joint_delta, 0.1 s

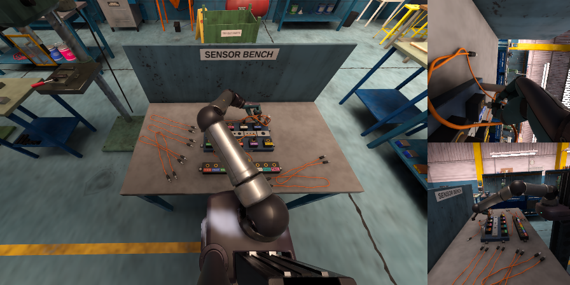R joints -29 80 -51 56 -12 77 52, 604 -116 100, -64 -47 -61, 51 -85 13, 2, tips 15 36 125, 15 61 126, 6 45 63, -10 43 57, -22 42 51. Torso joints 751. Base. Head 0 57. Camera 13 155 763, 54 0 -84, 0 -100 0

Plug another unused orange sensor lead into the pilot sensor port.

R500506501498500499505498t501509497i501490497m500500500r500500500l501499500 B500500500
